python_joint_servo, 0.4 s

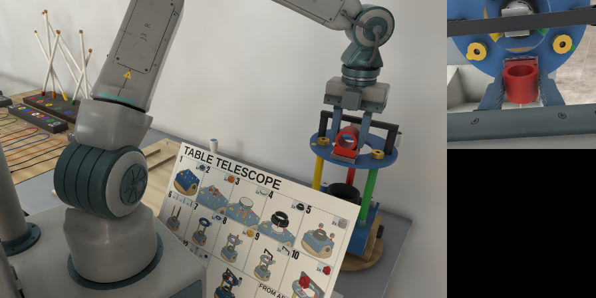R joints -28 31 -61 100 30 66 -61, 527 -142 317, 1 -1 -100, 33 -95 1, 42. Torso joints 582. Base. Camera -87 -481 619, 56 69 -45, 78 -63 1
arm.servo_j([-0.488, 0.547, -1.072, 1.743, 0.520, 1.159, -1.067])
arm.gripper.move(0.042)
torso.move(0.582)
base.move(0.000, 0.000, 0.000)

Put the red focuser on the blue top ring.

arm.servo_j([-0.480, 0.556, -1.059, 1.759, 0.531, 1.134, -1.075])
arm.gripper.move(0.031)
